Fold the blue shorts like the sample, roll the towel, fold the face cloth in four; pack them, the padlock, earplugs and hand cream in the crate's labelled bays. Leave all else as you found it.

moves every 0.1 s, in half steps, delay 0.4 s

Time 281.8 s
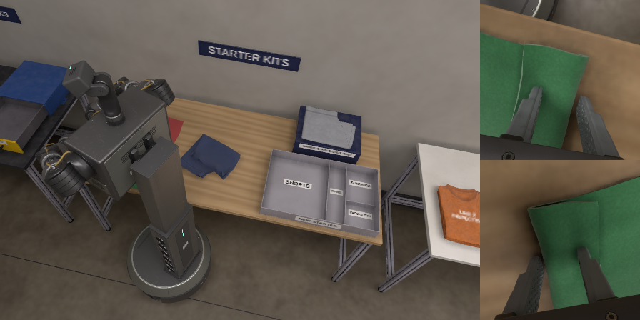C553 R322912572509600498597491479038e362806588 L312913530508600498403509521038e301811480

R504502499500500500493 L504502499498500500493
R506502499500500500490 L506502499498500500487
R508502499500500500490 L508502499500500500500
R506504499500500500490 L506502499500500500492
R508504499 L506502499500500500500
R506504499500500502493 L506502499500500500494
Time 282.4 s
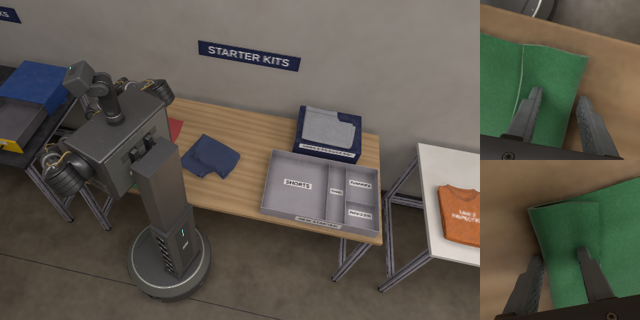C553 R323913572509600498597491479028e363806588 L312912530509600498403509521030e302811481

R508504499 L508504497
R508504499500500500494 L508504497500500500494
R508504499500500500494 L508502497500500500494
R508504499502500500495 L506504497500500500495
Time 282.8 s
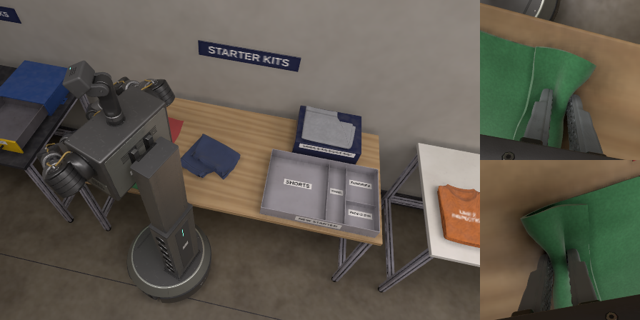C553 R324912571509600498597491479017e363807588 L313912530509600498403509521018e301811480

R506504499500500500495 L504504499500500500495
hold
hold
hold
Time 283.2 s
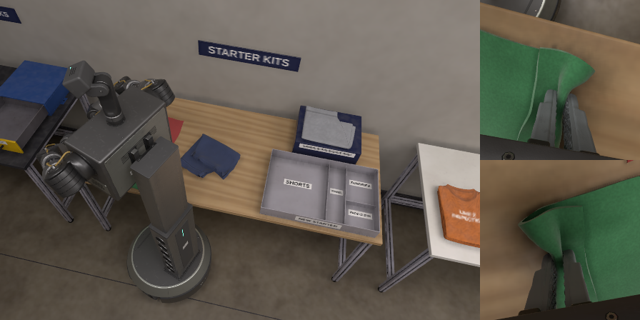C553 R325912571509600498597491479009e365807590 L315912530509600498403509521010e301812480

hold
Le504510497
Le508522487
Le513532482
Le517534480
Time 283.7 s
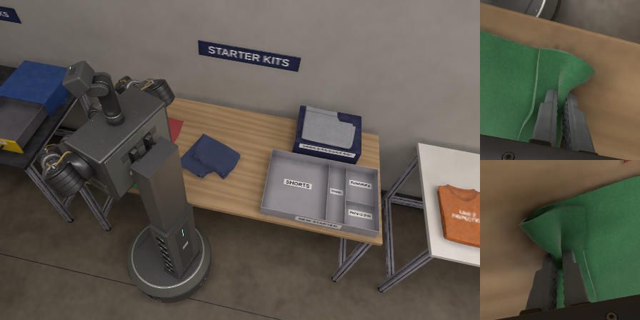C553 R326912571508600498597491479008e365807590 L315912530509600498403509521008e301812480

Le519534480
Le521532481
L502504498e521532481
Le523532481
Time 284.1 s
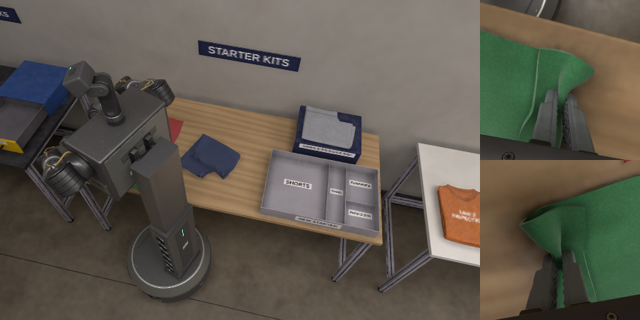C553 R326912571508600498597491479008e365807590 L315912530509600498403509521008e302815478

Le525534479
L500504498e527532479
Le529532480
Le533532480
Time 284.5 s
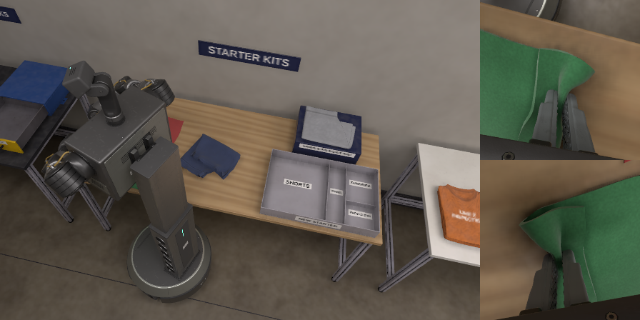C553 R326912571508600498597491479008e365807590 L316912530509600498403509521008e307823473

Le535532480
R504502501502500502500 L500502498499500504500e535532478
R504498501504500515500 L501496496502500516500e530534470
R506490501506500527500 L503490496504500529500
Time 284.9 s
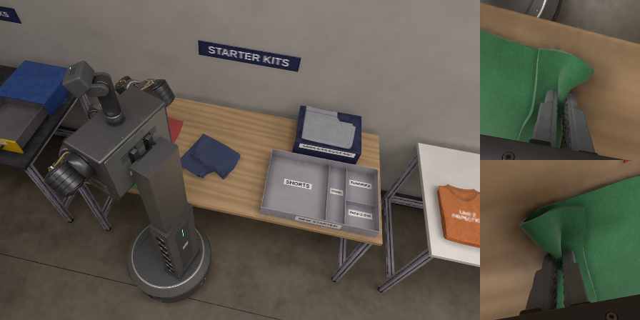C553 R326912571508600497597491479008e365807590 L316912530509600498403510521008e311827470

R506484501508500533500 L504484497507500535500
R506480499507500535500 L508480497507500535500
R504480499507500535500 L507480495507500535500
R504478499507500535500 L504480497507500535500
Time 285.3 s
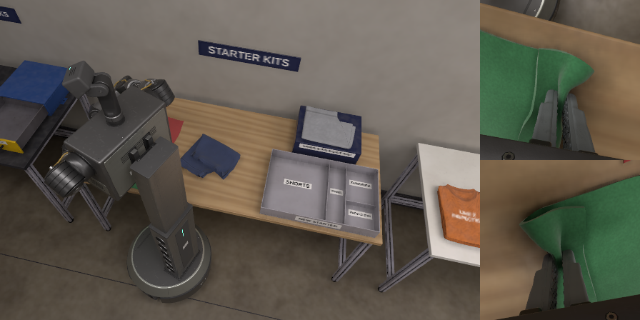C553 R326912571505600499598495479008e367807592 L315912530506600499402506521008e318834466

R504480499507500537500 L504482497507500535500
R506482499509500538500 L506482499507500537500
R506482499509500540500 L508482499509500540500
R506482497509500542500e565510515 L508482499509500540500
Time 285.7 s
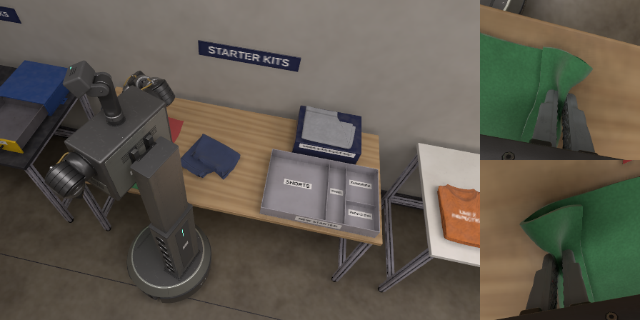C553 R327908571479598505595522480008e384807603 L317908529478597504405478520008e319839458

R508480497509500542500 L506480499509500538500
R508480497509500542500 L508482497507500537500
R512486498509500540500 L513488496507500537500
R516492500509500538500 L517492496507500535500
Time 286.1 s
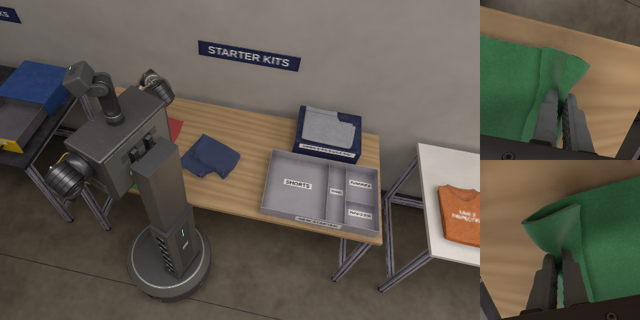C553 R328905570458590509588543481008e395808607 L318904529456590509412455519008e317838458

R512496502507500525500 L510496497505498523500
L504498501
hold
hold
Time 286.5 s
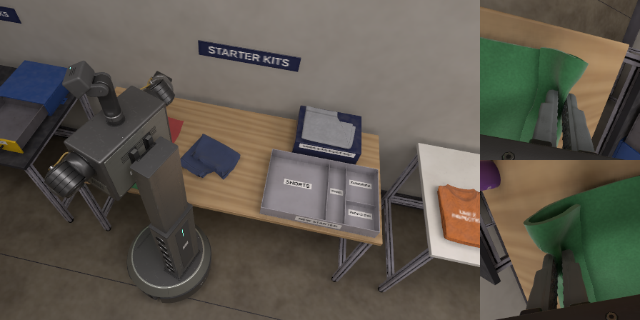C553 R330901569433573514571568485007e407814606 L320901528432572514430431515007e317834465

hold
hold
hold
L502498498
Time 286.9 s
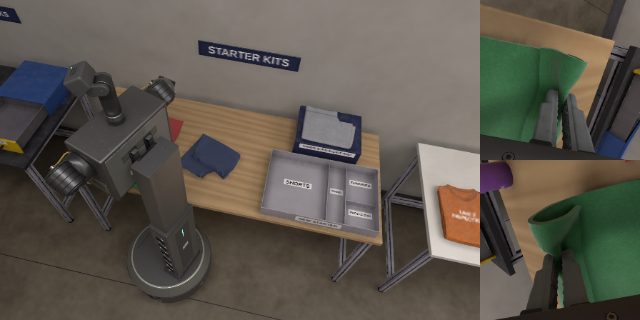C553 R332901570428567515566574486007e409816605 L321901528427567515434426513007e319834467

hold
hold
L500500500
hold
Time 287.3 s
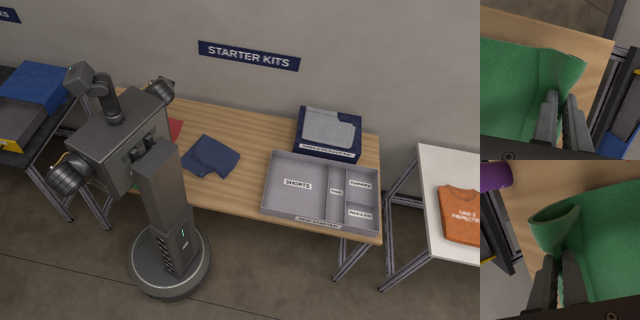C553 R332901570428567516566574486007e409816605 L321901528427567515434426514007e319834467

hold
hold
R510502497500500502500 L508504497502502502500
R521506495 L519510496
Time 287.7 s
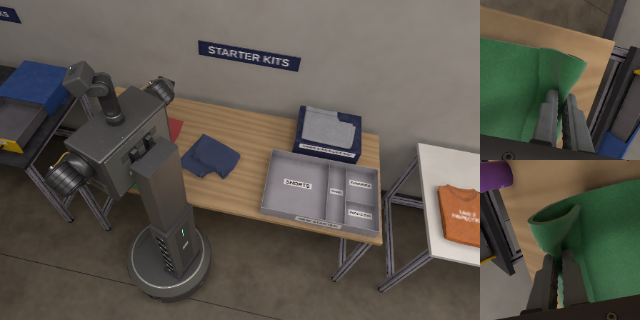C553 R331901570428567515566574486007e409816605 L322900528427567515434426514007e319834466

R527516494 L525518495
R523524495 L523524497
R515530496 L515530496
R508528497e496512487 L508528497
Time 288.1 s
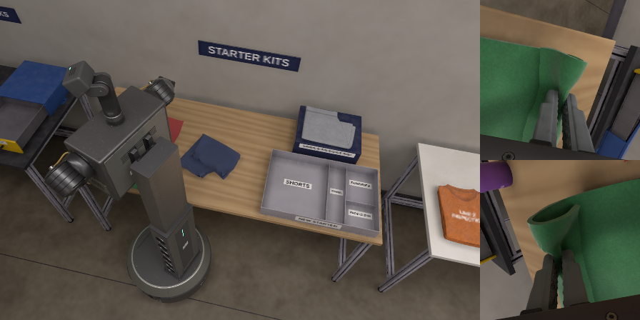C553 R333901569427567515566574486007e409816604 L323901528427567516435425514007e319834467

R502516498 L502518498
R500506500
R500500500
hold
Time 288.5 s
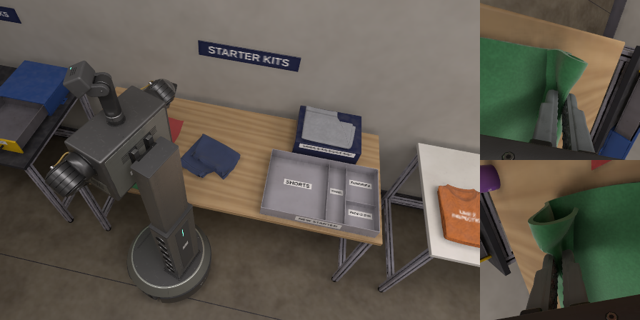C553 R337906569427567515565575486007e411819602 L326906527427566516435425514007e323834469

hold
hold
hold
hold
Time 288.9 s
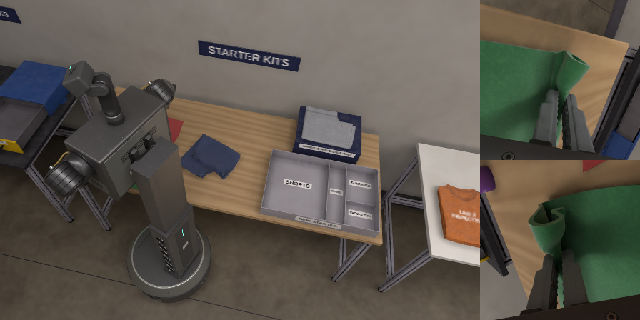C553 R337907568427567515565575486007e411820601 L327908527427566516435425514007e324834470

hold
R502502500500500498513 L500500498500500498513
R504504499501500496500 L502502498499500496500
R504504499499500494500 L504504497499500494500
R504504497499500494509 L506504497497500492504
R506504497498500486500 L508504497496500485500
R513504496495500477504 L512502498495500479504
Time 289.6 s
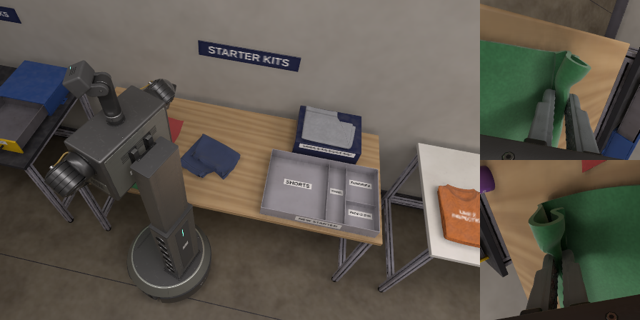C553 R337908569428567515566574486007e411820601 L327908527428567516434426514020e324834469

R512502498493500475500 L512502498495500475500
R515502496494500473500 L513502496496500473500
R515502496494500469500 L515502496494500469500
R517500494493498465500 L519500496492500467500
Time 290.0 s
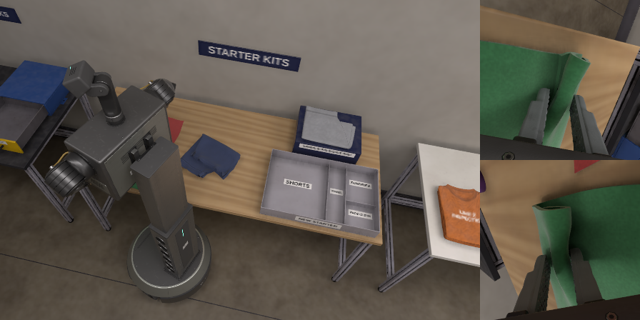C553 R338908568433573515571569485027e410819603 L328908527433573514428432515028e323835468

R519498496491498462500e460470515 L519500496493500465500
R519498496493500465503 L517500494492500467500
R512498500495502477500 L509500495497500479500
L504498499499500492500
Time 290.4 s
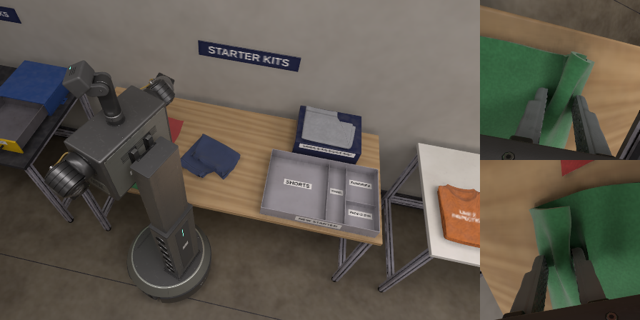C553 R342909567451587510585550482028e406812607 L332909526452587510415451518028e322839460

R502500500499500496500
R502502500500498498497
R500500500
R500500498500500500500
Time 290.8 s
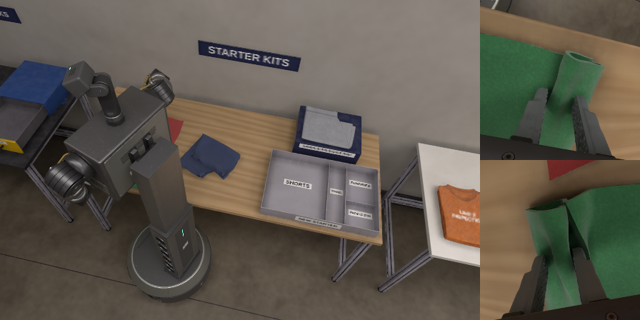C553 R344909567466594507592535480031e401808609 L334909525467594507408466520028e326842455

hold
hold
hold
hold
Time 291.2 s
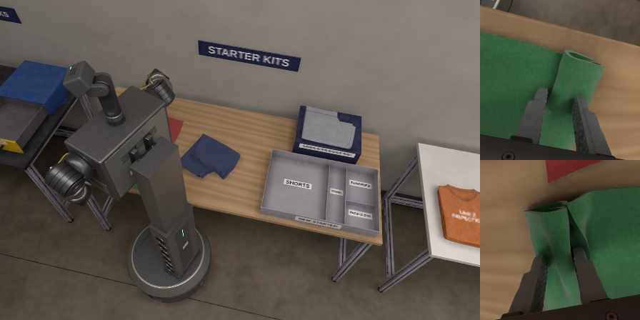C553 R344909567466594507592534481028e400808608 L334909525467594507408466520028e326842455

hold
R500500500500500500503 Le502504488
R498498500499500496500 L500498500499500496500
R498494500498500488500 L500494500498500488500
R494488499497500479500 L496490501497500479500e532514484
R494486501495500475497 L496490501495500477500e542516485
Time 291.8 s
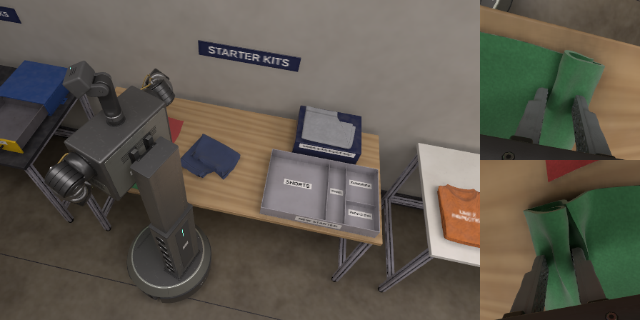C553 R344909567466594507592534481028e400808608 L334909525467594507408466520028e326842455

R496488501495500479500 L496492499494498481500e540512491
R498494502498500488500 L500494500497500490500e526508489
hold
Le504506482
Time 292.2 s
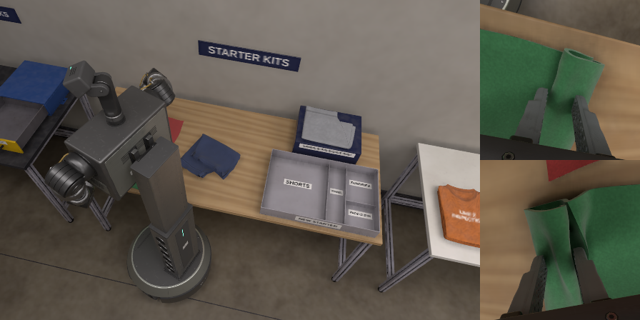C553 R344908567473596506594527480031e396807608 L334907526474597506406474520028e330845452

hold
Le506506483
hold
hold
